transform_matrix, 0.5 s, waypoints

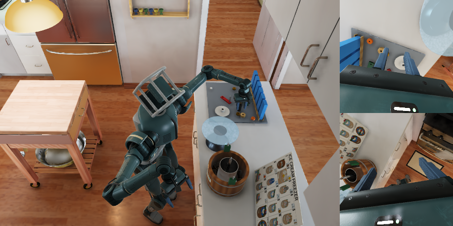R 390 -380 373, 42 0 -91, -32 -94 -15, 110. L 416 459 216, 6 3 -100, -83 -56 -7, 40. Base. Camera 617 -874 1507, -34 59 -73, 87 50 0
right matrix: 0.849 -0.318 0.423 0.390 -0.351 -0.936 0.000 -0.380 0.396 -0.149 -0.906 0.373; gripper: 0.110
left matrix: 0.559 -0.827 0.063 0.416 -0.829 -0.558 0.028 0.459 0.012 -0.068 -0.998 0.216; gripper: 0.040
base: 0.000 0.000 0.000

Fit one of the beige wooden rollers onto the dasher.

right matrix: 0.849 -0.319 0.422 0.390 -0.351 -0.936 0.000 -0.380 0.395 -0.148 -0.906 0.372
left matrix: 0.169 -0.985 0.020 0.376 -0.984 -0.167 0.062 0.651 -0.057 -0.030 -0.998 0.177
